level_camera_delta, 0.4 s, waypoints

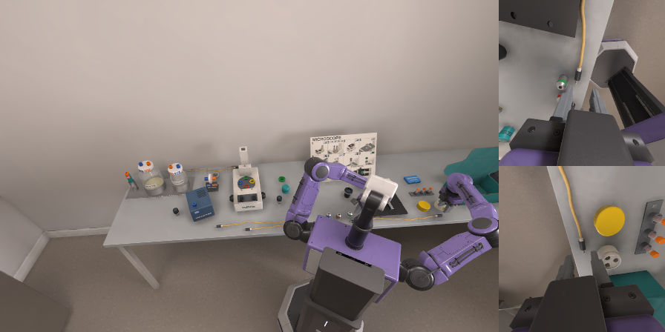R 981 1101 785, 14 99 1, -5 0 100, 34. L 522 1101 757, -14 99 -1, 6 0 -100, 34. Base. Camera 1185, -4 68 73, 100 6 0

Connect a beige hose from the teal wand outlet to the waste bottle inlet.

R503537501500500500500 L504536507500502500491 B500500500
